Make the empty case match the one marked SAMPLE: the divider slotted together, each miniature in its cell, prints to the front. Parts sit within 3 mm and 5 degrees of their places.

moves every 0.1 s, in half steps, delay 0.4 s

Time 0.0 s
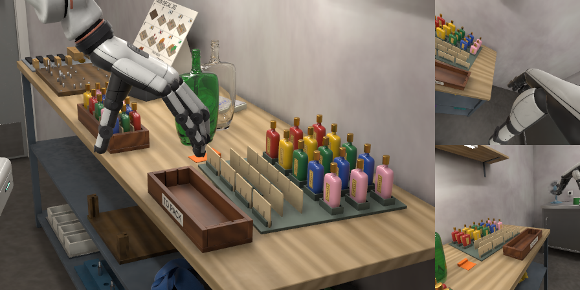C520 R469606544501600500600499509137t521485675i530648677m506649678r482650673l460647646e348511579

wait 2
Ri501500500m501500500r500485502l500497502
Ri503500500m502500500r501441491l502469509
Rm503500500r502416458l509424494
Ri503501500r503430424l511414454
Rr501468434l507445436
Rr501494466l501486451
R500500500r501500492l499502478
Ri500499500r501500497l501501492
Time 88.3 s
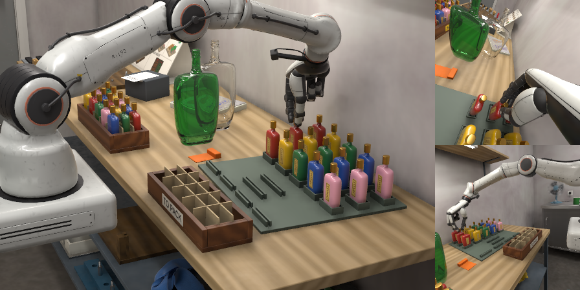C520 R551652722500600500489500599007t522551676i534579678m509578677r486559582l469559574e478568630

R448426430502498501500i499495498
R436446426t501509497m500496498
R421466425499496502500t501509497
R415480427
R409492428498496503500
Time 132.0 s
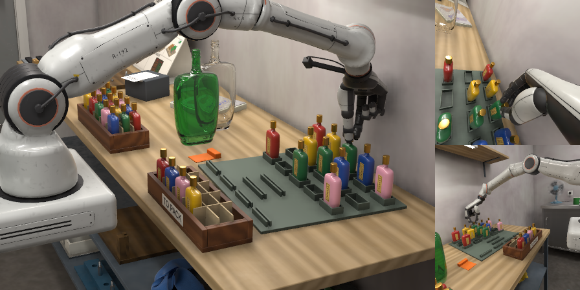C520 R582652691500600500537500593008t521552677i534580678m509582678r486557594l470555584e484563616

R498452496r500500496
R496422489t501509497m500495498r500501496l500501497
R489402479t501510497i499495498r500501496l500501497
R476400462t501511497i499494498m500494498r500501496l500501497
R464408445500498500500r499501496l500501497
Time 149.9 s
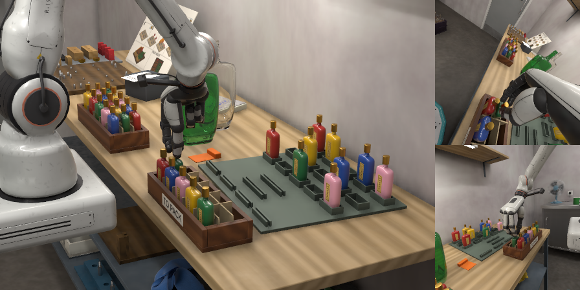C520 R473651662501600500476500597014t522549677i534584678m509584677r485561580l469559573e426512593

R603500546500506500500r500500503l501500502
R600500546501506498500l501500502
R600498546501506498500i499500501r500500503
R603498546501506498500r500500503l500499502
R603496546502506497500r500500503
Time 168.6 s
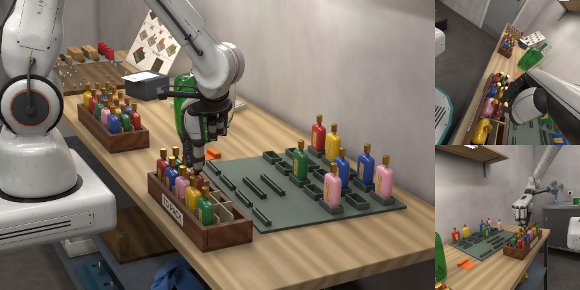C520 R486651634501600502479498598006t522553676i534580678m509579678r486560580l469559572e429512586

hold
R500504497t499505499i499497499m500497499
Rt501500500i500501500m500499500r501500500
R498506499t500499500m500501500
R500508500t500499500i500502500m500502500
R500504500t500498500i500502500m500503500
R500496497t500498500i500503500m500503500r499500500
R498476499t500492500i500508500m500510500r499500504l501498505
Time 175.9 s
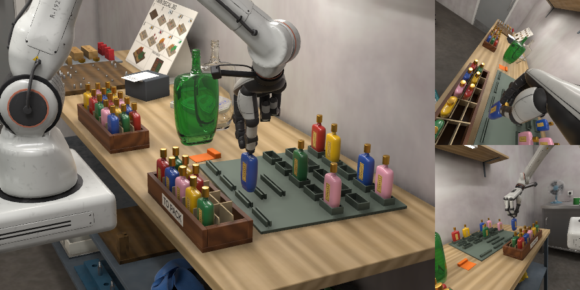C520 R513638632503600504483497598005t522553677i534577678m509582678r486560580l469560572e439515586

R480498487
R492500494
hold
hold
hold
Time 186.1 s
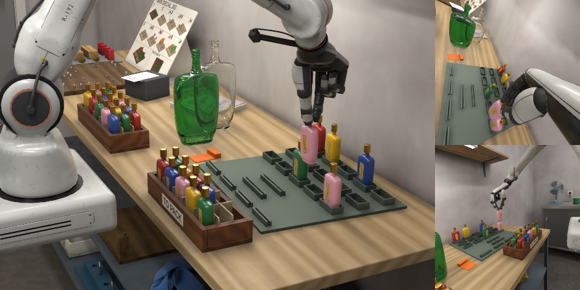C520 R550626645503600502534497594006t521554676i533581678m509581677r486561579l468560572e449520591

R412512430499496504500
R412516428499496504500
R416520426
R423522429499496504500
R436522439
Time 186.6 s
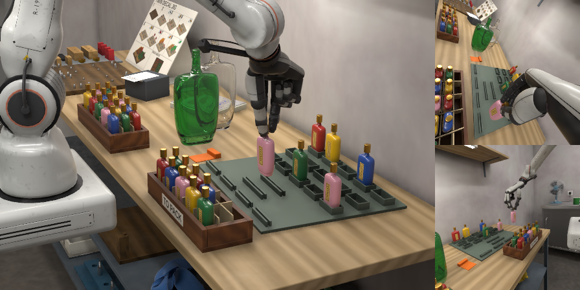C520 R521627626504600504531495595006t521554676i533581678m509581677r486561579l468560572e428512584

R451520452498498503500
R472514471
R485508483
R496504492
hold
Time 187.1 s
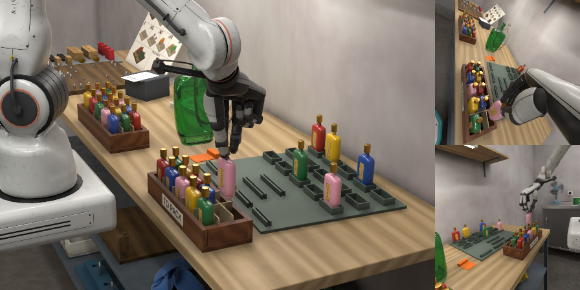C520 R502632610504600505529494596006t521554676i533581678m509581677r486561579l468560572e412510582

hold
hold
hold
hold
hold
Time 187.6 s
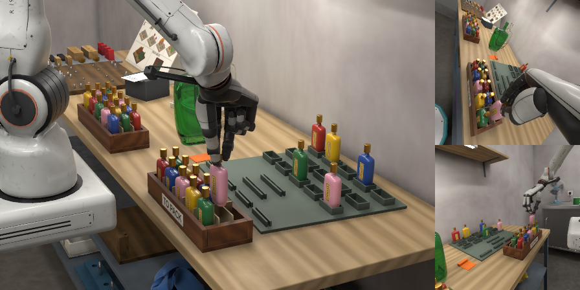C520 R498634605502600504529496596006t521554676i533581678m509581677r486561579l468560572e411510582

hold
hold
hold
R500500500
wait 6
R501510498502504501500
R502524497502508501500
R500536497502506501500
R498542499
R498546499t500508498i499495498
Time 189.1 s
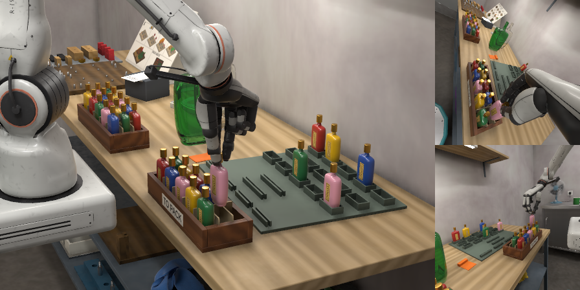C520 R498635605502600503529496596006t521554676i533581678m509581677r486561579l468560572e411510582

R498544499
R498538499
R500532500
R500522500
R498514499
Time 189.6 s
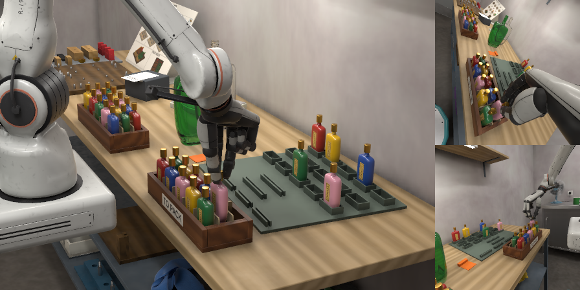C520 R499646605501600504532496595006t521553676i533580678m509581677r486561579l468560572e419511581

R498506499
hold
hold
R497494500
R497488500
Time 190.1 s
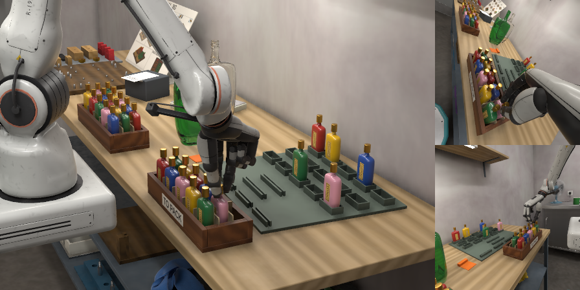C520 R499653605501600505532495595006t521553676i533580677m509580677r486561579l468560572e427512579

R499490502496500499500
R500496503493498500500
R500502503
R500506500498500499500
R498506499
R498504499
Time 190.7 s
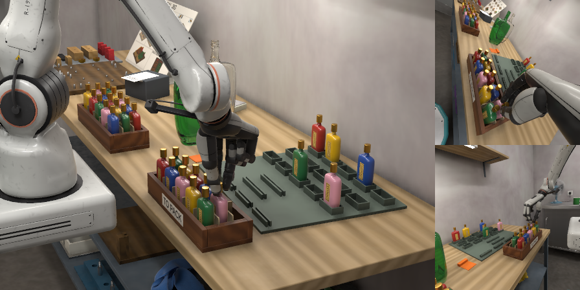C520 R499651605502600503532496595006t521553676i533580677m509580677r486561579l468560572e424511580

hold
hold
R500504500t501507498i500497499m500496498
Rt500502500i500499500m500499500
R498506499t500499500i500501500m500501500
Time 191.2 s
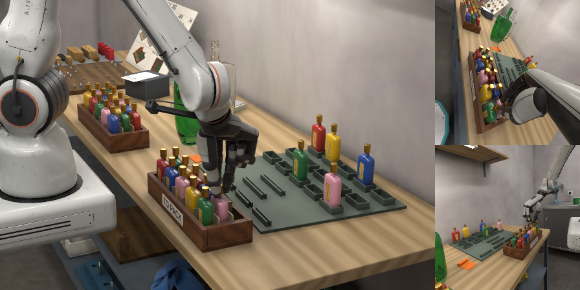C520 R499653605502600501532498595006t521553676i533580677m509580677r486561579l468560572e425511580

Rt500499500i500502500m500502500
Rt500498500i500502500m500502500
R500498500t500498500i500503500m500503500
R500478500t500493500i500506500m500506500r500499502l500499502
R505458504t500493500i500507500m500507500r500496505l501497506
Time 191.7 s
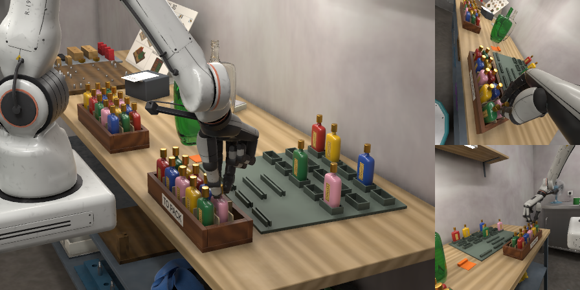C520 R499653605502600501532498595007t521553677i534581678m509581677r486561579l468560572e425511580

R533458523r500497508l501498504
R566470545m500502501r500499505l501498507
R585484560499502502500r500500503l500500504
R591492565r500500503l500500504
R593498566l501500502
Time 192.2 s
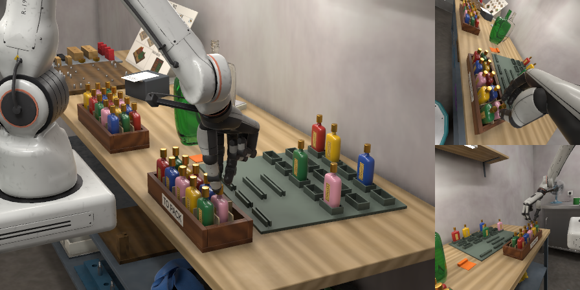C520 R500648606503600501532498595022t521545677i534588678m509589677r486558583l469558576e422511581

R596500566501502498500r500500503l501500502
R593500566r500500503l501500502
R591500565502504497500r500500503l500499502
R591498565r500500503
R591498565l501499501
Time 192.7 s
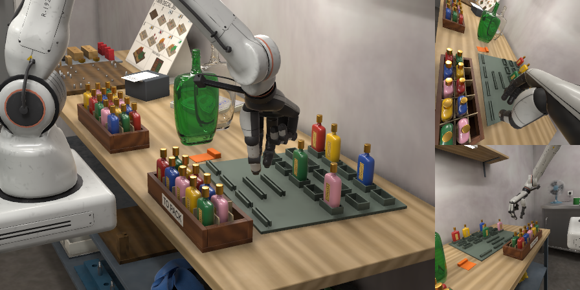C520 R523645623500600499533500595025t521544677i534590678m509590678r486557589l469557582e436514583

R593496566502502497500
R591496565502504497500
R591496565
R593496566502502497500
R595496567502504497500
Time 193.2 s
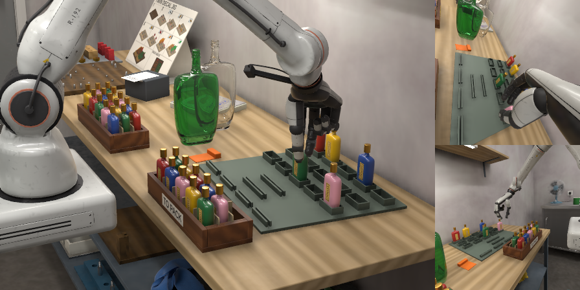C520 R546645639499600499534501594025t521544677i534590678m509590678r486557593l469556584e455523590

R590494566
R585496563
R578498557
R560500543502502497500
R542502527
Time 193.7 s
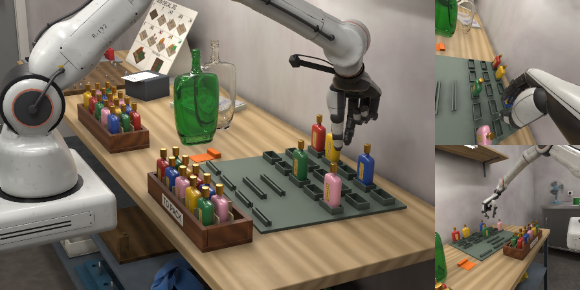C520 R573644659498600499537501593025t521544677i534590678m509590678r486557594l470556585e473539599

R523502515
R510502507
hold
hold
hold
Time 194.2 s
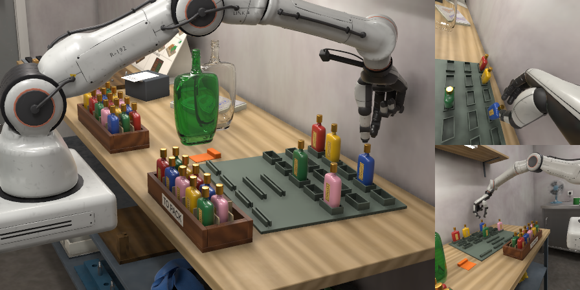C520 R589644671499600500537501593025t521544677i534590678m509590678r486557594l470556585e486560606

hold
hold
hold
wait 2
R497496498
hold
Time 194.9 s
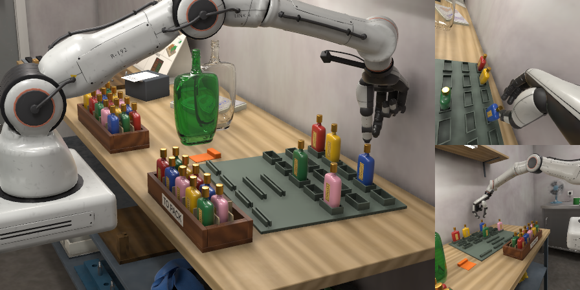C520 R590644672500600500538500593025t521544677i534590678m509590678r486557594l470556585e486561607

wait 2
R497516498t500502500i500499500m500497500
R494530498t500505500i500496500m500495500
R496536499m500495500
R498528499t500505500i500496500m500494500
R498518499t500505500i500496500m500494500
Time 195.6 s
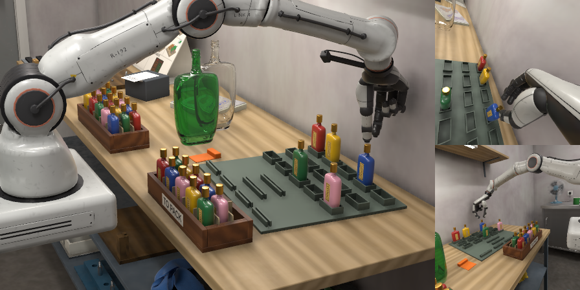C520 R590644671500600501538500593025t521544677i534590678m509590678r486557594l470556585e486561606

R498508499498500499500i500496500m500494500
Rt500502500i500496500m500494500
Rt500499499i500496500m500500499
Ri500496500
Ri500495500
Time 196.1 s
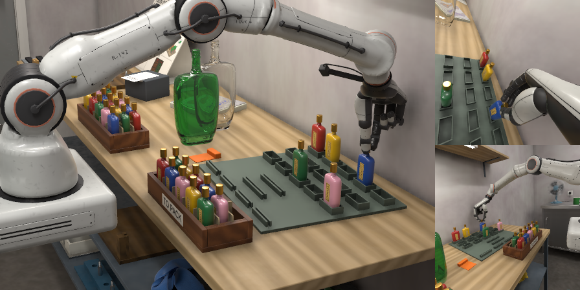C520 R590652671500600500538500593011t521551677i534584678m509581678r486557594l470556585e487563607

Ri499500500m500499500
Rt501505499i499499499m500497499r500500499l500500499
Rt501506499r500500496l500500496
Rt501507499i500498499l501500496
Ri500497499m500497499r500500496l501501496
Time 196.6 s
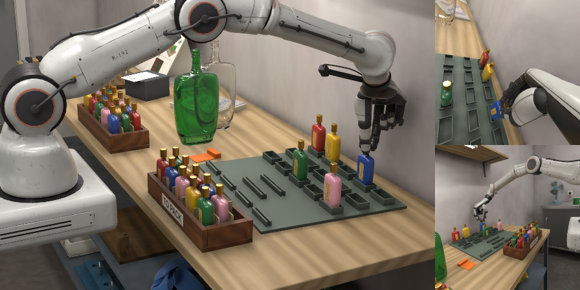C520 R590653671500600500538500593009t521549676i534578678m509580678r486557594l470556585e487563607

Rt500507498r500500496l501501496
Ri499496499m500495498r500500496
Rt500507498r500501496l500501497
Rr500501496l500501497
R497494498t500508498r499501496l500501497
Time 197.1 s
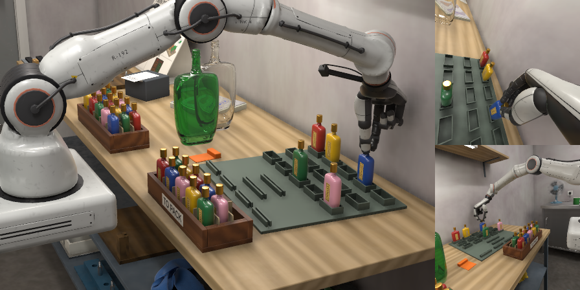C520 R590653671500600500538500593007t522552676i534579678m509580678r486557589l470556580e487563607

R497476498r499501496l500501497
R491456496l500501497
R463448486501498498500t500509497i499495498m499494497r500502498l500501498
R431452475t501510497
R408458472r500502499
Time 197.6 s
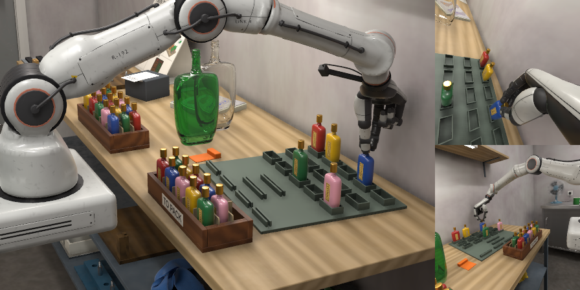C520 R589652671500600500537500593006t522552676i534579678m509579678r486558583l470558575e487563607

R397466474502498501500r499502499
R391476478500496503500
R390480479499496502500
R388482485499496502500
R384482487500496503500
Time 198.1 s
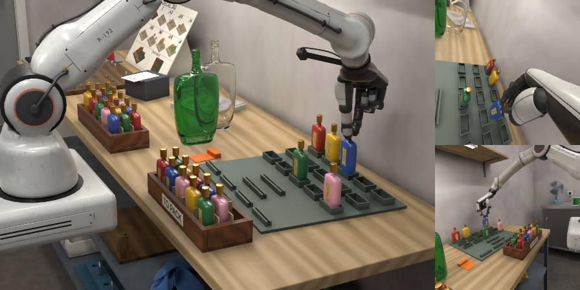C520 R574640666502600501537499593006t521552676i534579678m508579677r486560580l469559572e476543603

R386484491500496503500
R386488494
R384490497500496503500
R384490500500496503500
R386490504500496503500
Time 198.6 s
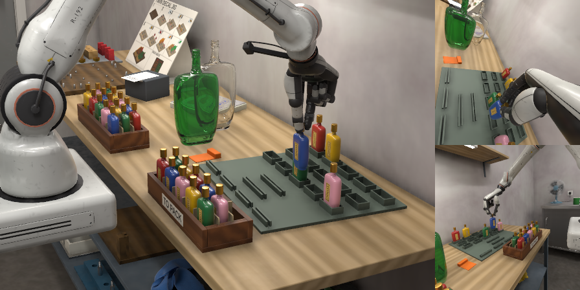C520 R544636661503600502534497594006t521552676i534579678m508579677r485561580l469559572e454523597

R384492507500496503500
R387492509500496503500
R386494511499496502500
R392498513
R396502514500496503500
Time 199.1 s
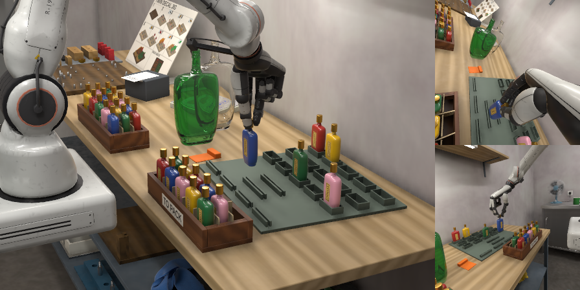C520 R514633661503600503532496595006t521552676i534579678m508579677r485561580l469559572e431513591

R424504510
R448504508
R475502506
R490502503502500501500
R498500499
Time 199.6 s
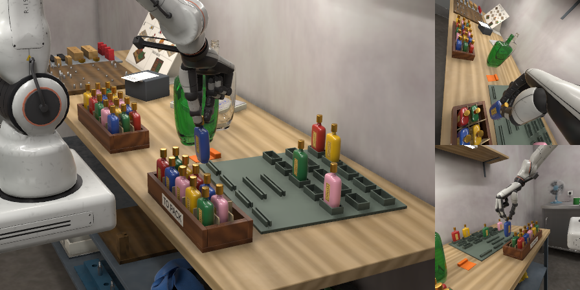C520 R487633664504600503530496595006t521552676i534579678m508579677r485561580l469559572e411510583

Rt500510497m500495498
hold
hold
hold
hold
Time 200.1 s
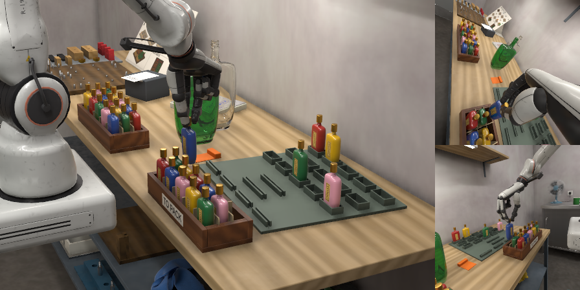C520 R480634666503600503529496596006t521552676i534579678m508579677r485561580l469559572e407510580

hold
R501500498
hold
hold
hold
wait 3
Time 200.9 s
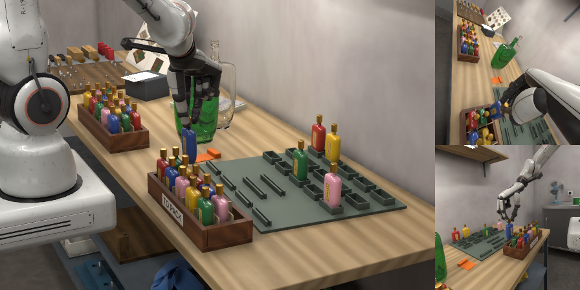C520 R480634666503600503529496596006t521552676i534579678m509579677r485561580l469559572e407510581

R500508500496502502500
R499520502495504504500
R499534502495504504500
R498540499
R500544497
R501544496
R500538497
R500532497
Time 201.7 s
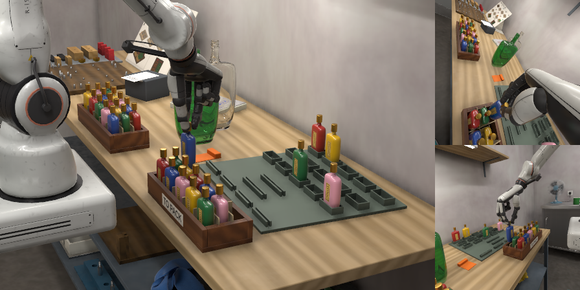C520 R480639666501600500531500595006t521552676i534579678m509579677r485561580l469559572e411510583

R500522497
R500514497
R498504499
R498500499
hold
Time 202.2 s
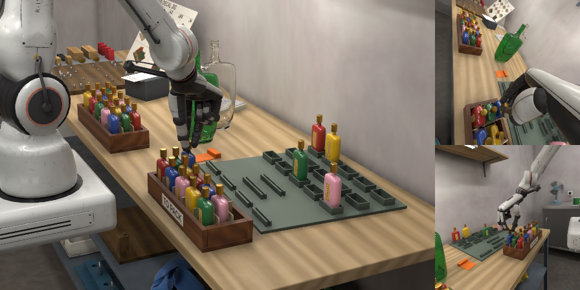C520 R480650666500600500532500595006t521552676i534579678m509579677r485561580l469559572e419511589

hold
R498502499t500505499i500498500m500497499
R498504499t501500500i500499500m500499500
Rt500499500i500501500m500501500
R500506497t500499500i500502500m500502500
Rt500498500i500503500m500503500
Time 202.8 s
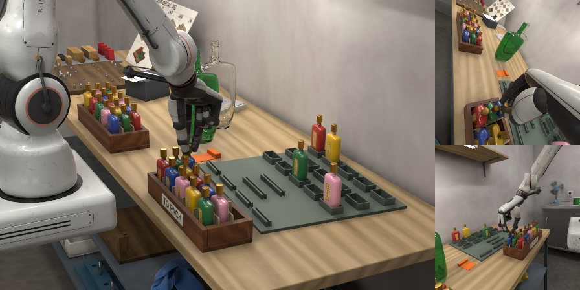C520 R480652666501600500532500595005t521552676i534578677m509579677r485561580l469559572e420511590

R501496498t500498500i500503500m500504500
R500476500t500493500i500509500m500510500r500497504l501498504
R507458498502498501500t500495500m500508500r501496505l500498504
R538460486502494501500r500499507l501498508
R578472474500492500500t500499500r500499505l501498506
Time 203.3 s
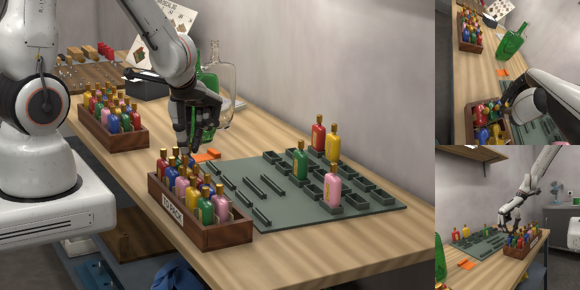C520 R480653666501600500532500595011t521549677i534581678m509581677r485561580l469559572e421511591

R601486466499488502500l501500505
R607498466499486502500r500500503l500500502
R611504464500484500500r500501504l500500503
R608502464500484500500r500500503
R608500464498484499500r500500503
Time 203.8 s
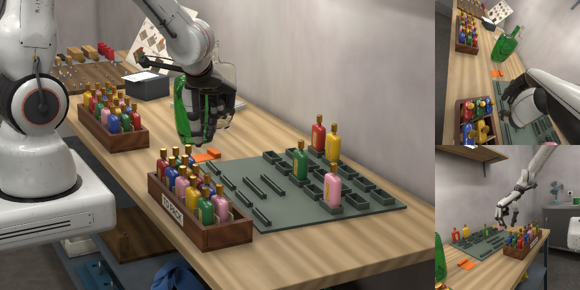C520 R491645662501600501527499596025t521544676i534589678m509590677r486558588l469556581e420511589

R608500464498482499500r500499502l501500501
R607498466498482499500
R607496466500482500500
R605494467501484498500r500500501
R607494466500486497500
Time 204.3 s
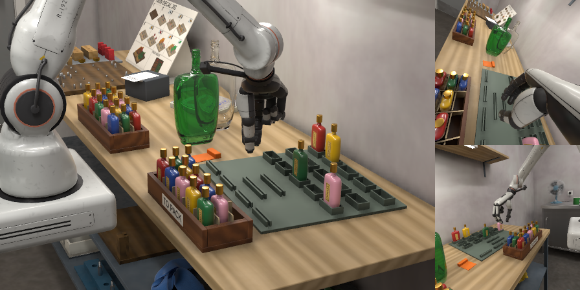C520 R520645653500600500511500599025t521544676i534589678m509590677r486558592l469556584e442517593

R604492466498488499500
R593494470500490500500
R571498476501492498500
R545502484500496497500
R524500491
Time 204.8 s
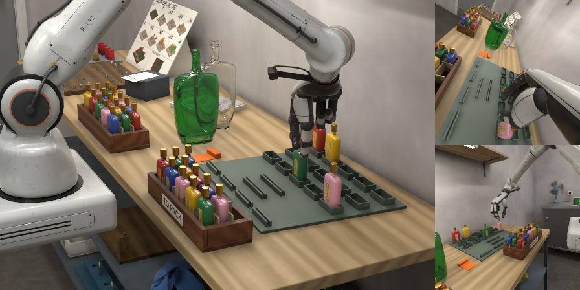C520 R550644644499600500495500600025t521544676i534589678m509590677r486557594l470556585e465531593

R511500498500500497500
hold
hold
hold
hold
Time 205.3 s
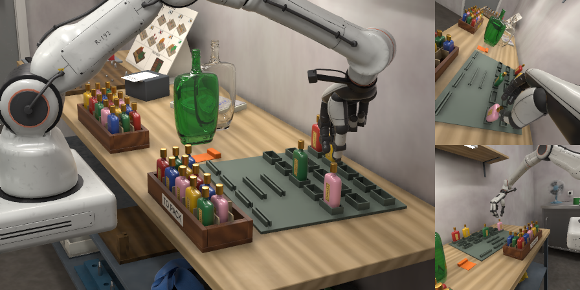C520 R565644639499600500490500599025t521544676i534589678m509590677r486557594l470556585e478543592

hold
hold
hold
R497496500
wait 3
R497516498t500505500i500496500m500496500
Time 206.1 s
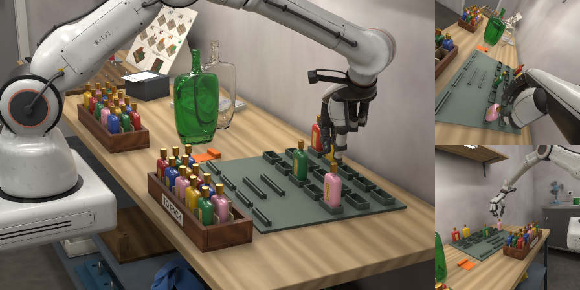C520 R565644640500600500490500599025t521544676i534589678m509590677r486557594l470556585e478543592

R497534498
R498538499i500495500m500496500
R497528500t500504500i500495500m500496500
R497518500t500504500i500495500m500496500
R497508500t500504500i500495500m500496500
Rt500504500i500495500m500496500
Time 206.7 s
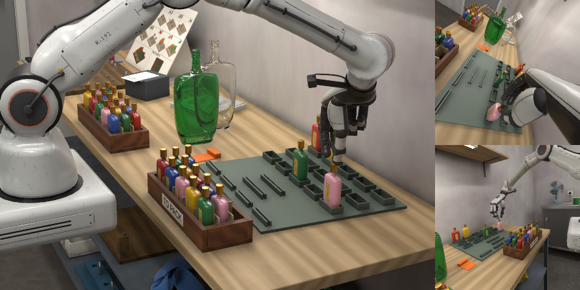C520 R565648640500600500490500599018t521547677i534587678m509587677r486557594l470556585e479544592

Rt500499500i500495500m500501500
R498500499i499494500
R498500499t500504499i499499500m500499500
Rt501509498i499498499m500496499r500500497l500500498
Rr500500496l501500496
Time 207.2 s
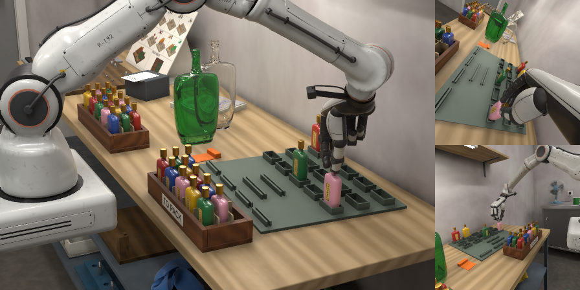C520 R565652640500600500490500599008t521551677i534580678m509582678r486557594l470556585e480546593

R498494499t501508498i499497498m500495498r500500496
R496476499r500500496l501501496
R489458502t500508498i499496499r500500496l501501496
R454454508500498500500t500509498i499496499m500494498r500501496
R417464513500496500500r500501496l500501497
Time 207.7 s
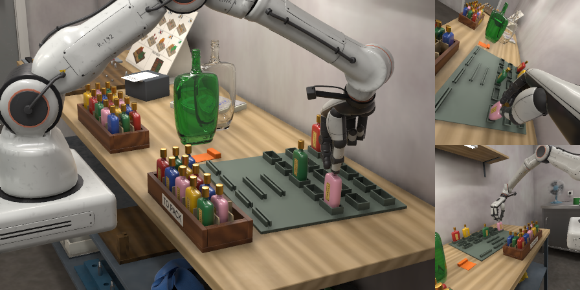C520 R565653640500600500490500599006t521553677i534577678m509582678r486557591l470556583e480546593

R395474516t501511496i499496498m500493497r500501496l500501497
R391482515502496501500r500501496l500501497
R387486517503496502500r499501497l500501497
R387486517503496502500m499493497r499501497
R385484515502494501500r499502498l500501498
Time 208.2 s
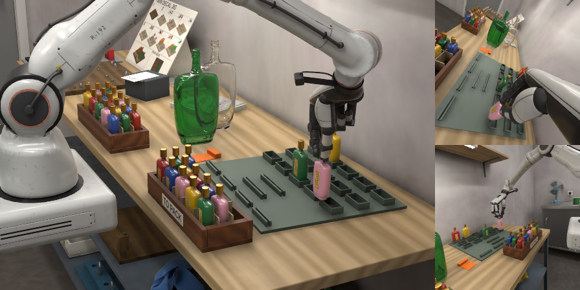C520 R555645641500600500488500599005t521553677i533576678m509582678r486557585l470557577e472537592

R388482515502494501500
R389480516503496502500
R388478518503496502500t500511497r500502499
R391478515503496502500
R393478514503496502500
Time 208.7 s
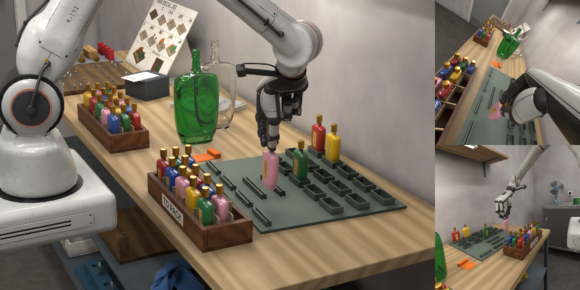C520 R525641646502600502485498599005t521553676i533576677m509582678r486559580l469559573e451521592

R413482512500496503500
R437488510
R464494505
R483498502
R494498501
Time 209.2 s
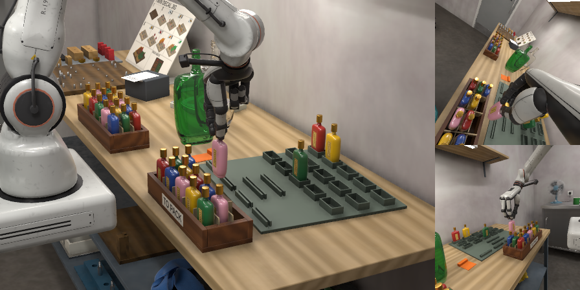C520 R496636650502600505482496598005t521553676i533576677m509582678r486561579l469559572e427512588

hold
R501498498502500501500
R501498498
hold
hold
